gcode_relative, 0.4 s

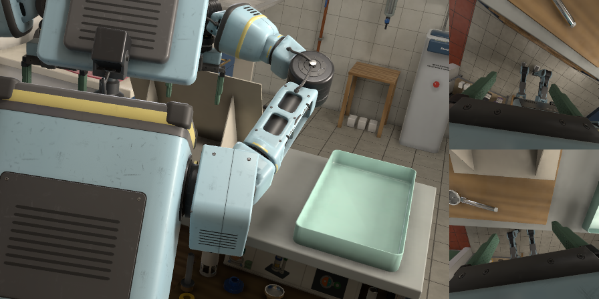R 479 -131 262, 0 0 -100, 0 -100 0, 110. L 323 165 266, 0 0 -100, 0 -100 0, 110. Base. Camera -933 -255 754, 91 2 -40, 8 -99 13

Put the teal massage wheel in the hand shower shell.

M100 (base) 44.1 27.2 -10.0
